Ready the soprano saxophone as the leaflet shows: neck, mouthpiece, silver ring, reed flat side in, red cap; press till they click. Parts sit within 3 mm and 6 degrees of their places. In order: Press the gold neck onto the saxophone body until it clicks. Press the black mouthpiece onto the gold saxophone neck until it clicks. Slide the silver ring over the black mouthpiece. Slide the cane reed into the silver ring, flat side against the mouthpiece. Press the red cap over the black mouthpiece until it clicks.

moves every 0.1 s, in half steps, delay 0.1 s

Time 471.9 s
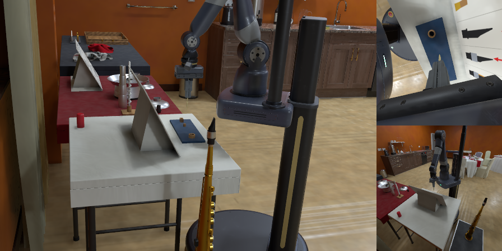C519 R508616671500600501403500477000e547482679

R513470398
R513468398
R513468400
R513470398
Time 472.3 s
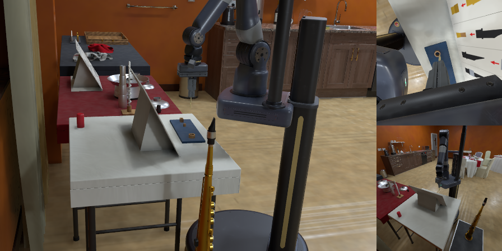C519 R511608646500600501403501477000e553482673

R513470398
R513470398
R513468398498498499500
R513468398
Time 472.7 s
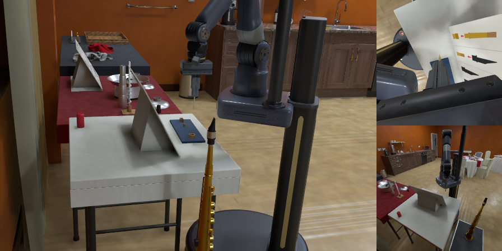C519 R514602626501600501403501477000e554482666

R513468398499500498500
R513470400
R513470400
R513468400
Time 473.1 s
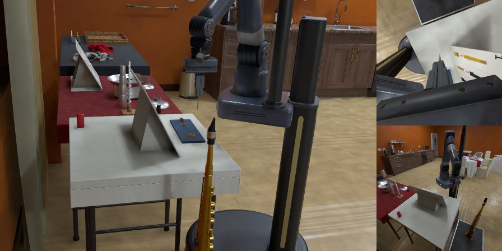C519 R517595603501600501403502476000e553485657

R513468400
R513468400498498499500
R514468402
R514468402
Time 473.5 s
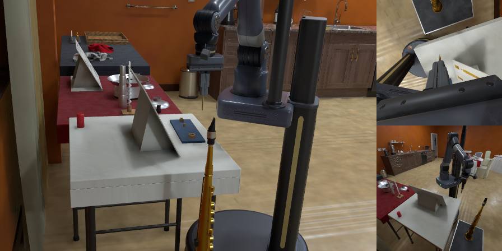C519 R520588581502600500403502476000e553490646

R513468400
R513468400499500498500
R514468402
R513470400
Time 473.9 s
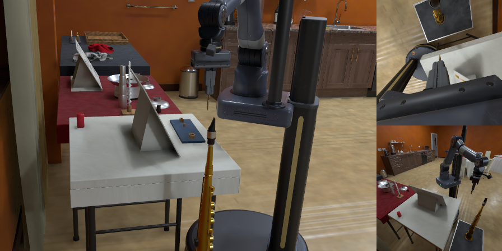C519 R523581559503600500403503476000e551500632

R512472402
R511476413
R510482430
R507496456
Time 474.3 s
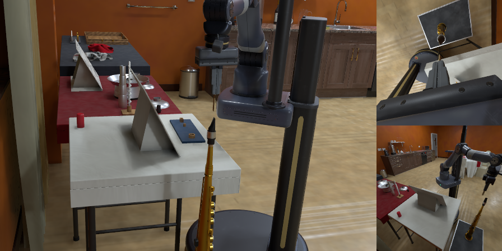C519 R525576539503600501403503476000e550515617

R502506479
R500504494
hold
R501500502
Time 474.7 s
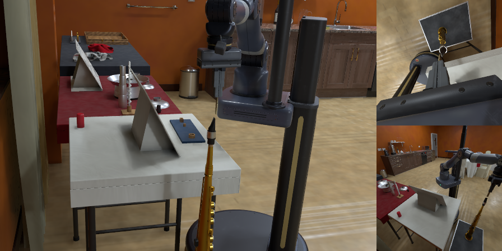C519 R526577534503600500403503476000e550519615

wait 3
R499498504
hold
hold
R499498502
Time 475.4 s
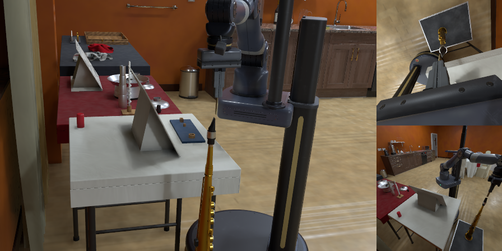C519 R526577534503600500403503476000e550518615

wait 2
R499508504
R499520504
R499530504
R499536504
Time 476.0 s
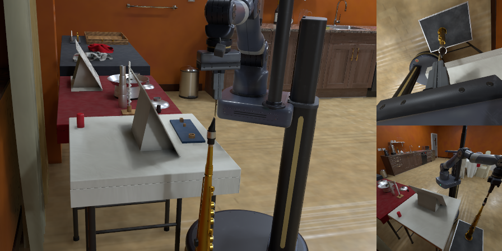C519 R526580534503600500403503476000e550518615

R499534504
R501528502
R501520502
R501512502
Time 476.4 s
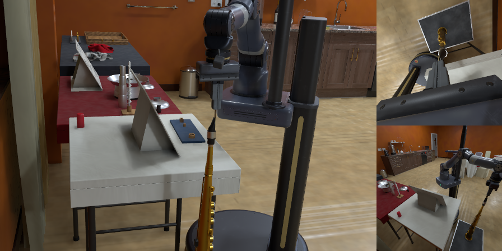C519 R526587534503600500403503476000e550519614

hold
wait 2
R499500502
R499502502
R499504502
